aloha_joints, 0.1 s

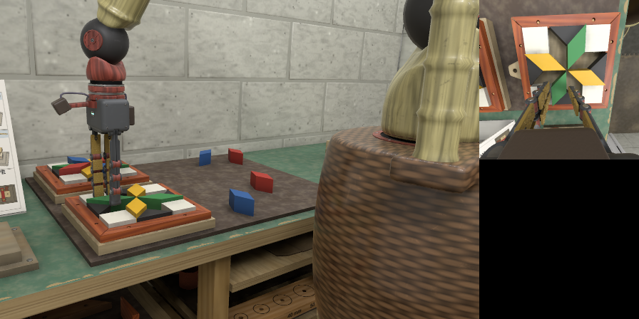R joints -30 24 37 88 -1 31 131, 542 284 934, 0 0 -100, -98 18 0, 42. Torso joints 343. Base. Camera -138 673 1186, 65 -73 -23, -74 -67 5
[-0.522, 0.420, 0.638, 1.529, -0.011, 0.535, 2.283, 0.32, 0.343, 0.000, 0.000, 0.000]

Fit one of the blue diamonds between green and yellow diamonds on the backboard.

[-0.519, 0.390, 0.630, 1.546, -0.009, 0.557, 2.269, 0.36, 0.343, 0.000, 0.000, 0.000]
